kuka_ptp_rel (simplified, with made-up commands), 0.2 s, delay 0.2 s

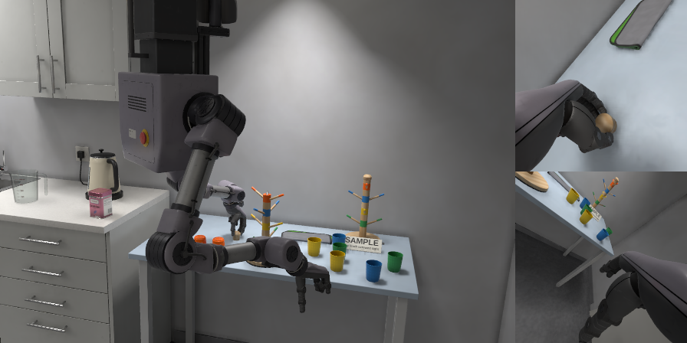R joints -37 13 120 2 -37 -5, 303 -328 914, 17 -17 -97, 97 22 13, 96, tips 15 -12 123, 26 105 124, 5 106 125, -11 40 66, -27 37 59. L joints 25 14 48 8 -50 13, 549 429 833, -20 -7 -98, -92 -33 21, 33, tips 15 -21 124, 23 -70 126, 5 -69 125, -11 -40 65, -27 -38 59. Torso joints 616. Base. Camera -582 -1200 1568, 59 78 -22, 80 -60 3

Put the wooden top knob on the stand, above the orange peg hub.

R: PTP_REL {A1 0.03, A2 0.08, A3 -0.01, A4 0.01, A5 0.00, A6 0.07}
L: PTP_REL {A1 -0.63, A2 0.81, A3 7.20, A4 -1.11, A5 -8.03, A6 5.14}
L: GRIP(17.6)
L: SET_ring({ring_x 0.0, ring_y 0.0, ring_z -1.3})
L: SET_little({little_x -0.1, little_y 0.0, little_z -1.4})
